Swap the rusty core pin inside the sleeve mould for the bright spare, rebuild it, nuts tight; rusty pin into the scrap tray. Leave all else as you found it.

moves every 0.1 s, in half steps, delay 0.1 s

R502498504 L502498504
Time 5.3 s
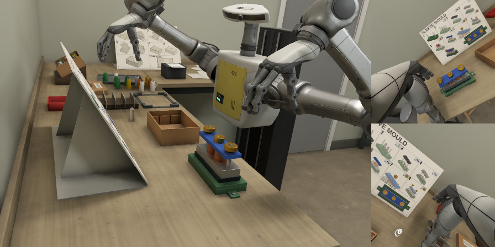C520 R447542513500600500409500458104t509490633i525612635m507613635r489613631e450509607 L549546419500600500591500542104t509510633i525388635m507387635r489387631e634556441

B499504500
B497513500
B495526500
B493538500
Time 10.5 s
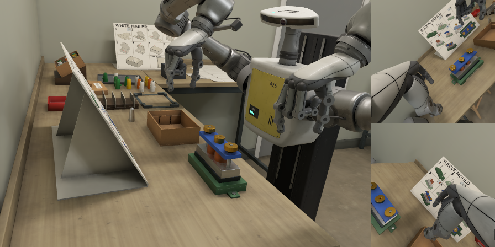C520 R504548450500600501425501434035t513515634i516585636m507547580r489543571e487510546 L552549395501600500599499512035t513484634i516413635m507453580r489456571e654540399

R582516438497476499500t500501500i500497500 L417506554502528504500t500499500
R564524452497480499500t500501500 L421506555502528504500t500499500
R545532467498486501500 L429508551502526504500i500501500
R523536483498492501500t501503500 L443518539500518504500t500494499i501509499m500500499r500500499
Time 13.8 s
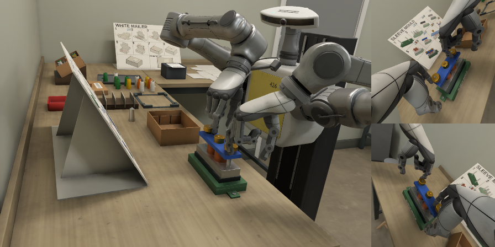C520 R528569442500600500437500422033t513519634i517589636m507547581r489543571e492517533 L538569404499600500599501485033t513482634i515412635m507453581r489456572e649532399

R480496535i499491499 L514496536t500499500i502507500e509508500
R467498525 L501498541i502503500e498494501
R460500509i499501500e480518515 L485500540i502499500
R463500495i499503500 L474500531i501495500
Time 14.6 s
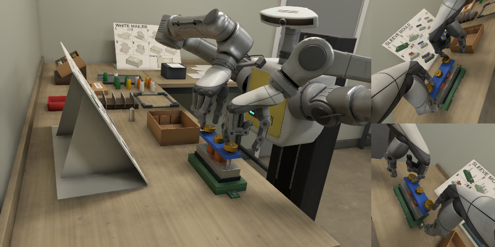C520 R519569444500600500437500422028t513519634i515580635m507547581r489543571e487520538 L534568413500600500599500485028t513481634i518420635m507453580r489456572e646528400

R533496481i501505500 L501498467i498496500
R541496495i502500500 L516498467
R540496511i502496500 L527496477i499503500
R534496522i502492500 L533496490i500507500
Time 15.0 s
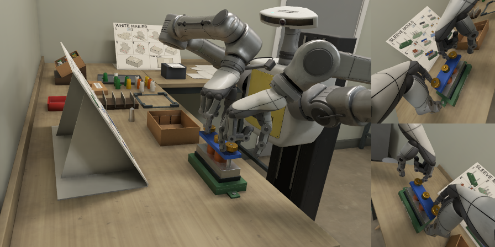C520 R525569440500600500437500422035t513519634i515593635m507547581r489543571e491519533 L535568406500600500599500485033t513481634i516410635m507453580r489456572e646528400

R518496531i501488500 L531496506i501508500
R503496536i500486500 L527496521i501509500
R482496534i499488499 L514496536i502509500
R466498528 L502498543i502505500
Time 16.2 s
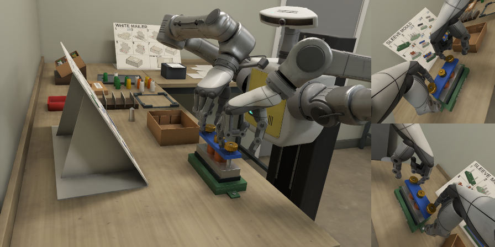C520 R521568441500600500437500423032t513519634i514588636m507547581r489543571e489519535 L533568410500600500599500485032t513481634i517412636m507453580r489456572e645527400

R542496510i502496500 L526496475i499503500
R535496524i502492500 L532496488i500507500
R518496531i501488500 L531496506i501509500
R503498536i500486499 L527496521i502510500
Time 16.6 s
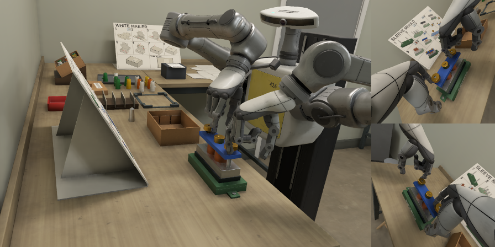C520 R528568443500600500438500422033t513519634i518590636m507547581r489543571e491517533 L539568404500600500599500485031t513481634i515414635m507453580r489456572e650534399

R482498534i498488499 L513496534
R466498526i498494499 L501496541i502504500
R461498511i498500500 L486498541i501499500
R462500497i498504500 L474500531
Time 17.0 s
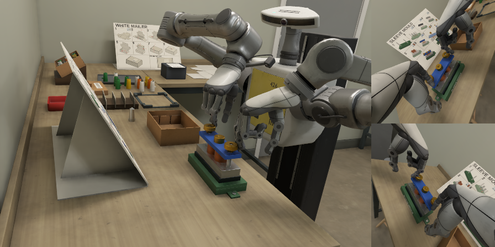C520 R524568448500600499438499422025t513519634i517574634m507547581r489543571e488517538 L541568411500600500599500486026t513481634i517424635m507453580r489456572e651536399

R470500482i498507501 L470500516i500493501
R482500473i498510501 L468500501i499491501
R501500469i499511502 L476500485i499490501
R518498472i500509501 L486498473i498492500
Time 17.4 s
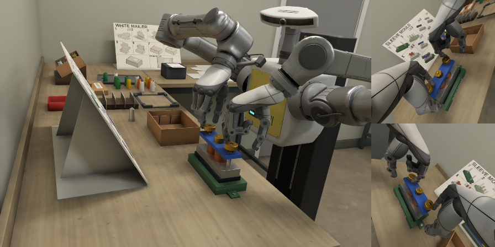C520 R519568443500600500437500422030t513519634i515582635m507547581r489543571e488519537 L534568413500600500599500485030t513481634i518417636m507453580r489456572e645527400

R533498481 L501498467i498496500
R541496495 L513498466
R542496510i502496500 L526496475i500503500
R534496522i502492500 L533496490i500507500
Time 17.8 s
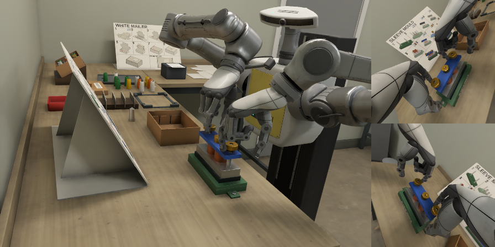C520 R525568440500600500437500422035t513519634i515593635m507547581r489543571e491518533 L535568406500600500599500485033t513481634i515410636m507453580r489456572e646528400

R519496533i502488500 L531496506i501507499e522524499
R504496538i500486500e485506515 L527496521i502509499e518516501
R482498534i499488499 L514496536i502508500
R467498525i498494499 L499498542
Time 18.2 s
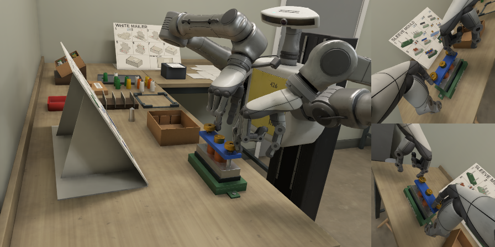C520 R528568445500600499438499422029t513519634i518581636m507547581r489543571e490517535 L541568406499600500599501486029t513481634i515419634m507453580r489456572e651535399

R459500512i498499499 L485500540i502500501
R461500495i498504500 L474500531i501496501
R470500482i498507501 L468500516i500493501
R481500471i498510502 L466500502i499491501
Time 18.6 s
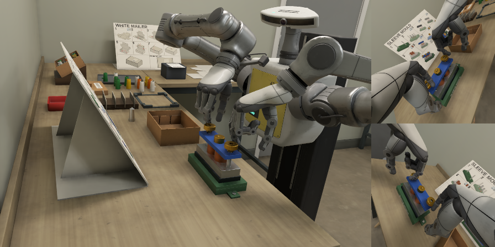C520 R520568446500600500437500422025t513519634i516574634m507547581r489543571e487519539 L537567414500600500599500485026t513481634i518424635m507453580r489456572e648530400

R493500459i499511502 L463500486i499491501
R500500456i500509501 L463500477i499492500
R503498472i501505500 L477498484i499497500
R501496493i501500500 Li499501499
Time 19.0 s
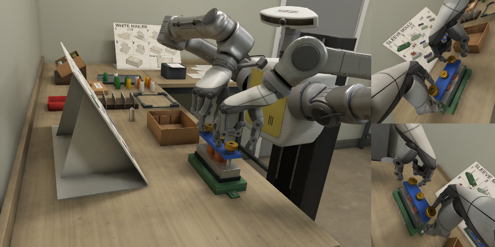C520 R519568438500600501437501422031t513519634i516585636m507547581r489543571e489520534 L530568410501600500599500485031t513481634i517414636m507453580r489456572e642524400

Ri501497500 Li500503500
L500496504
Li500501500
hold
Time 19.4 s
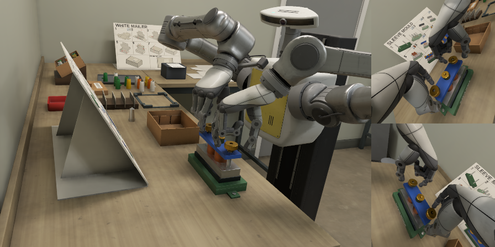C520 R519568438500600500437500422030t513519634i517583636m507547581r489543571e490520534 L529567410500600500599500485030t513481634i516417635m507453580r489456572e642523401

hold
L502498504
R506498504 L505498502
R526496510 L521498488
R549496518 L539498474
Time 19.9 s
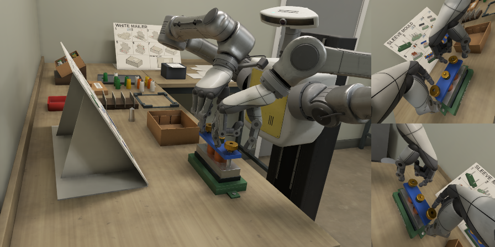C520 R519568438500600500437500422030t513519634i517583636m507547581r489543571e490520533 L530568410500600500599500485030t513481634i516417635m507453580r489456572e642523401

R549496522 L544498476
R536498528i500494499 L540498487
R517498534i499490499 L533498505i501508500
R499496538i499490499 L525496522i502509500
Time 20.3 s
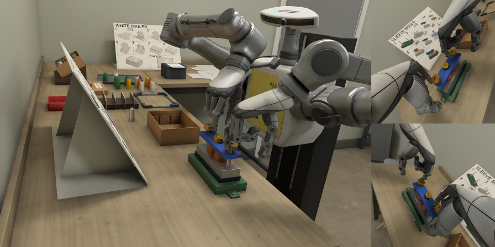C520 R528568441500600500437499422033t513519634i517590636m507547581r489543571e492517533 L537568404499600500599501485033t513481634i515411635m507453580r489456572e649532399

R481496532i498493499 L514496536i503508500
R467498525 L502498543
R463500510 L487500539
R463500495i499503501 L474500529i501496501
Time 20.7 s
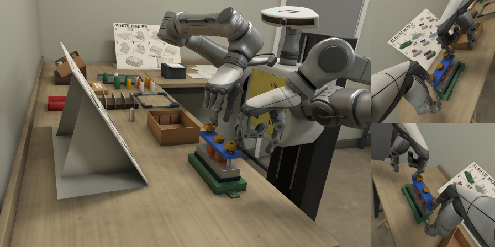C520 R525567448500600499437499422027t513519634i516577634m507547580r489543571e488517538 L541567410499600500599500486026t513481634i517424635m507453580r489456572e651535399

R472500482i499505501 L470500516i500493501
R484500474i500506501 L470500502i499491501
R503500472i500505501 L476498486i498490501
R519498474 L484498474i498492500
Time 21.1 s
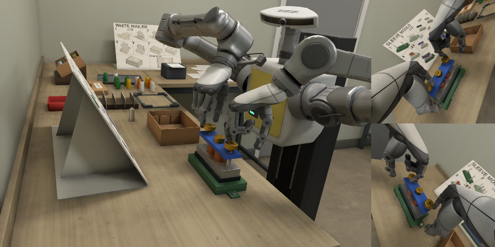C520 R519567444500600500437500422029t513519634i515581635m507547580r489543571e487519538 L535567414500600500599500485027t513481634i518422635m507453580r489456572e647529400

R532498484i501500500 L500498465i498495500
R541498495i502497500 L513498466i498500499
R540498511i502494500 L526498475i498504500
R533498525i501491499 L532496488i499507500
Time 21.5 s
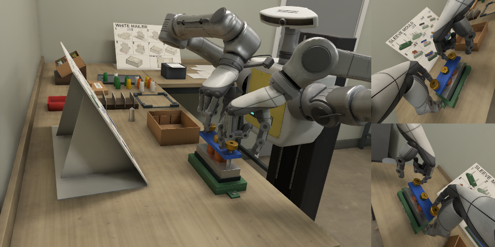C520 R524567440500600500437500422034t513519634i516591636m507547581r489543571e492518533 L534568407500600500599500485034t513481634i516409636m507453580r489456572e646528400

R517498534i500490499 L529496507i501507500
R501498537i499493499 L525496522i501507500
R483498531 L515498533i502505500
R470498522i499500500 L500498539
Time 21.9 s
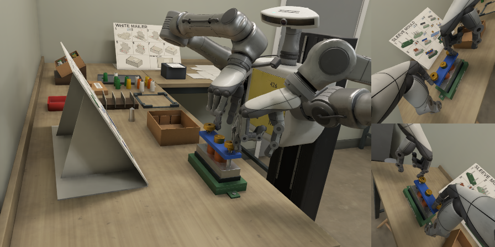C520 R528568446500600500437499422028t513519634i517579635m507547581r489543571e489517536 L541567407499600500599501486028t513481634i515420635m507453580r489456572e651536399

R465498509i499503500 L486500537i501497500
R463500496i499505501 L474500531i500494500
R472500482i499507501 L470500516i500493500
R483500471i499507501 L468500501i500494500
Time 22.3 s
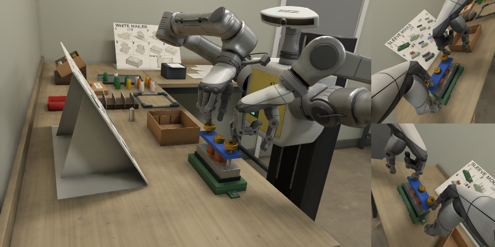C520 R521567448500600500437500422027t513519634i516577635m507547581r489543571e487518539 L539567413500600500599500485027t513481634i517421635m507453580r489456572e649532399

R494500457i499505500 L462500488i499496501
R499500452i500503500 L457498482
R498498470i501500500 L471498489i500501500
Li500502500
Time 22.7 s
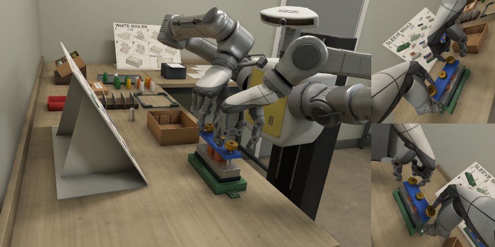C520 R518568438500600501437501422031t513519634i515585635m507547581r489543571e490520534 L530568411501600500599499485031t513481634i516415636m507453580r489456572e642523401

Ri500498500 L500496504
hold
Ri500499500
Rt500502500i500498500 Lt500499500i500502499
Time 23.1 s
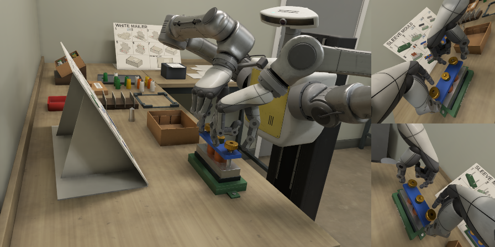C520 R518568437500600500437500422030t513519634i516583636m507547581r489543571e490520533 L528567411500600500599500485030t513481634i516417636m507453580r489456572e641521401

Rt501505500i500495500 Lt501496501i500506500
Rt501505500i500495500 Lt501496500i500505500
Rt501505500i500495500 Lt501496500i500504500
Rt501504500i500494500 L501498502t501496500i500505500
Rt501504500i500494500 Li500505500
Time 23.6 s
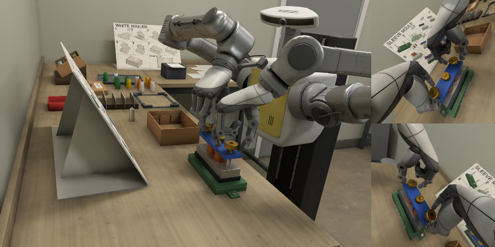C520 R518568437500600500437500422022t514524634i516578636m507547580r489543571e490520533 L528567411500600500599500485023t514477634i516422635m507453580r489456572e641521401

Rt501505500i500494500 Lt501496500i500505500
Rt501505500i500494500 Lt501496500i500505500
Rt501505500i500494500 Lt501496500i500505500
Rt500501499i500497499 Lt501496500i500505500
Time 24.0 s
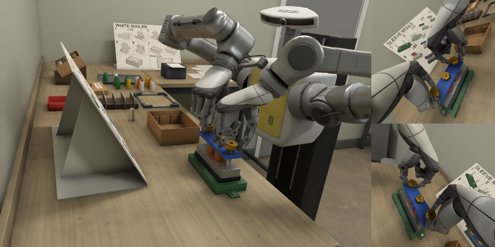C520 R518568437500600500437500422014t515529634i516571636m507547580r489543571e490520533 L528568411500600500599500485016t515473634i517428636m507453580r489456572e641521401

Rt500505498i501494498m500500499r500500499 Lt500501500
Rt501510497i502490497m500500496r500500497 Lt500496499i500505499m500500499r500500499
Rt501512497i502489497r500500497 Lt501491498i501509497m500500497r500500497
Rt501511498i501489497m500500496r500500497 Lt501487497i501511497m500500496
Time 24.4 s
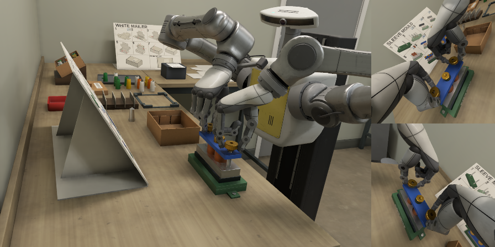C520 R518568437500600500437500422012t515530634i517570635m507547578r489543569e490520533 L528568411500600500599500485013t515472634i516431636m507453580r489456571e641521401

Rt501511498m500500497r500500497 Lt501488497r500500497
Rt501511498m500500497r500500497 L502496504t501487497i502511497m500500497r500500497
R501494502t501511497m500500497r500501497 L502494504t501488497m500500497r500500497
R501492502t501511497m500500497r500501497 L502492504t501488497m500500497r500500497
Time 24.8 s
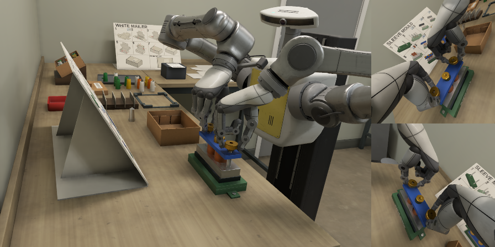C520 R518568437500600500437500422012t515531634i516570635m507547574r489543566e490519533 L528567411500600500599500485012t515470634i517431636m507453576r489456567e641521401

R503492503t501511497m500500497r500501497 L501492502t501488497m500500497r500499497
R502492504t501510497m500500497r500501497 L501492502t500488497m500500497r500499497
R502490504t501510497m500500497 L502490504t500488497m500500497r500499497
R502488504t501511497m500501498r500501498 L502486504t500488497m500500497
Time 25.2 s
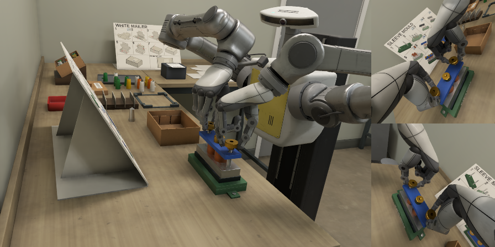C520 R518566437500600500437500422012t515531634i516570635m507547570r489545562e491519533 L528566410500600500599500485012t515470634i517431636m507453572r489456563e641521401

R501486502t501511498m500501498r500502499 L502484504t500488497m500499497r500499498
R501484502t500510498m500501499 L502482504t500488497
R502482504t500511498 L501482502t500488497r500498499
R502482504t500511497 L501484502t500488497
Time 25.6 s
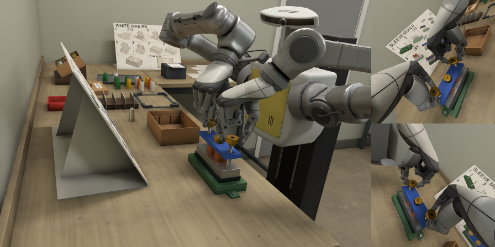C520 R518564437500600500437500422012t515530634i516570635m507548568r489547560e491517534 L529563411500600500599500485012t515470634i517431636m507452568r489454561e641520401

R501484502t500511497 L502486504t500488497
Rt500511497 L502490504t500488497
Rt500511497 Lt500488497
Rt500510497 Lt500488497
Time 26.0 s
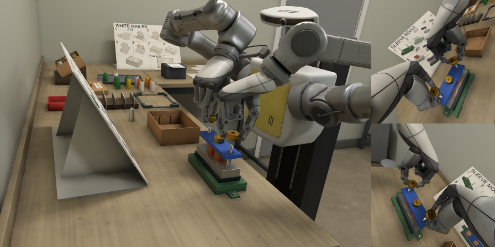C520 R518561437500600500437500422012t515531634i516570635m507548568r489547560e492517534 L528561411500600500599500485012t515470634i517431636m507452568r489453560e640520402

Rt500510497 Lt500488497
R499498503t500511497 L499498503t500488497
R485498500t500511498 L487498499t500488497e482492499
R466498498t500511498 L467498495t500488497
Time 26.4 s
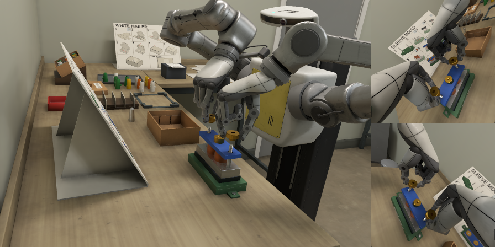C520 R518561437500600500437500422012t515530634i516570635m507548568r489547560e492517534 L528561411500600500599500485012t515470634i517431636m507452568r489453560e640520402

R439498492t500511498 L441498489t500488497
R417498486t500511497e481530506 L420498487t500488497
R410504485t500511497 L410504485t500488497
R415516485t500511497 L414514483t500488497
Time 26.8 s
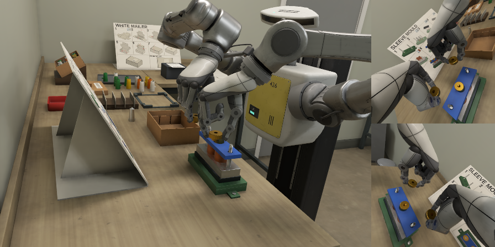C520 R503562434500600500437500422012t515531634i516570635m507548568r489547560e488522536 L514562408501600500599499485012t515470634i517431636m507452568r489453560e623508405

R438540488t500510497 L438540488t500488497
R464566494t500510497 L463566495t500488497
R486586498t500511497 L486584498t500488497
R496594502t500511497 L498592501t500488497
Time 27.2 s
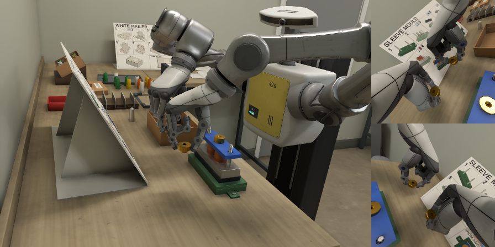C520 R491570432500600500437501422012t515530634i516570635m507548568r489547560e485528536 L501570405501600500599499485012t515470634i517431636m507452568r489453560e613506407

R502578504t500511498 L502578504t500488497
R502556504t500510498 L503558503t500488497
R502538504t500511498 L503540503t500488497
R503526503t500511497 L503526503t500488497
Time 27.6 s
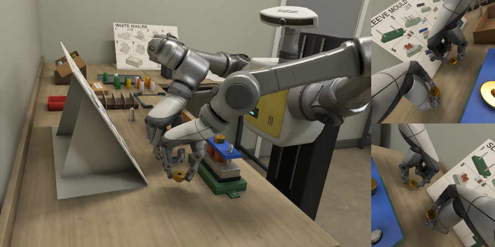C520 R491589431500600500437500422012t515530634i516570635m507548568r489547560e482537536 L501589405500600500599500485012t515470634i517431636m507452568r489453560e608509405

R503510503t500511497 L503512503t500488497i501512496
Rt499511497 L502502504t500488497
R501498502t499510497i502488497 Lt501488497
Rt499510497 Lt501489498
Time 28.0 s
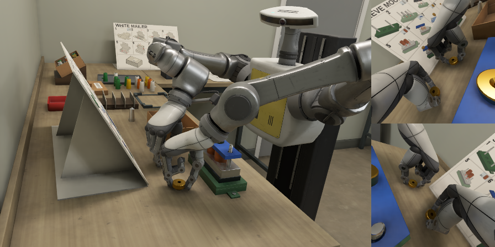C520 R491592431500600500437500422012t515531634i516570635m507548568r489547560e482538536 L501592405500600500599500485012t515470634i516431635m507452568r489453560e608509405

Rt499508498i501491498 Lt500491498i501509498
R502496504t500503499i500498499 Lt500497499i500503499
Rt500501500i500501500 L501496502t500500499i500499500
Rt500499500i500501500 Lt500501500
